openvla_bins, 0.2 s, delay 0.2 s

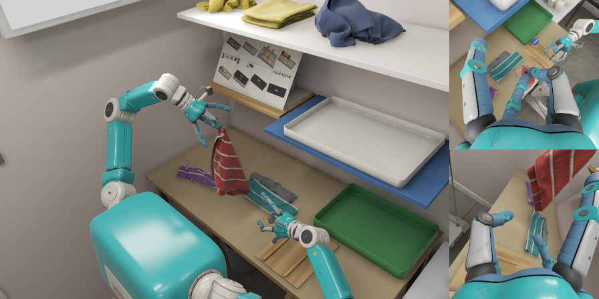R 147 237 1272, -57 -13 81, 79 -38 48, 50, tips 0 -32 123, 96 0 108, 0 32 123, -93 0 111. L -26 -77 1253, 75 57 33, 42 -2 -91, 0, tips 0 18 122, 75 0 122, 0 5 122, -75 0 122. Base. Camera 1153, -8 -80 -59

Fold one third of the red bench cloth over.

129 127 126 133 123 125 103 128 128 128 128 128 128 128 128 128 128 128 128 134 138 116 124 130 128 0 128 128 128 128 128 128 128 128 128 128 128 128 128 128 128
